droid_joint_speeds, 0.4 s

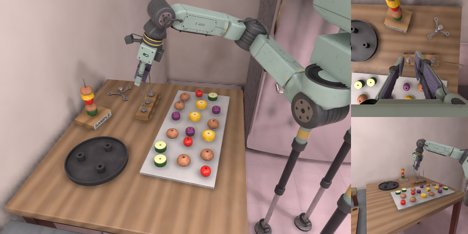R joints 83 104 -70 96 -87 90 36, 722 -301 170, 35 -13 -93, -35 -94 0, 26. Torso joints 614. Base. Camera 730 498 613, -13 -77 -62, -98 18 -2

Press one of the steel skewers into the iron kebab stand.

[0.08, -0.28, -0.26, 0.26, -0.29, -0.22, 0.11, 0.79, 0.000, 0.000, 0.000, 0.000]
